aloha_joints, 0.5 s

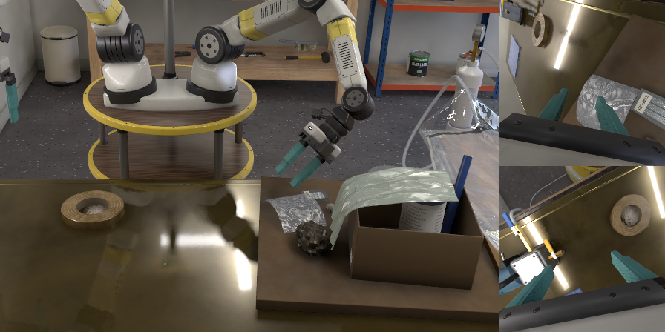R joints 18 26 -13 79 -2 71 -14, 577 -447 287, 0 0 -100, 27 96 0, 110. L joints 49 47 26 89 20 57 -30, 622 288 120, 17 -69 -70, -15 69 -71, 55. Camera 2130 -45 949, -88 13 -46, 13 99 4
[0.849, 0.818, 0.446, 1.547, 0.357, 1.002, -0.522, 0.50, 0.315, 0.462, -0.231, 1.378, -0.038, 1.230, -0.236, 1.00]

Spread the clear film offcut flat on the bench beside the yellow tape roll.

[0.944, 1.045, 0.452, 1.132, 0.387, 1.353, -0.563, 0.50, 0.314, 0.462, -0.231, 1.378, -0.038, 1.230, -0.236, 1.00]
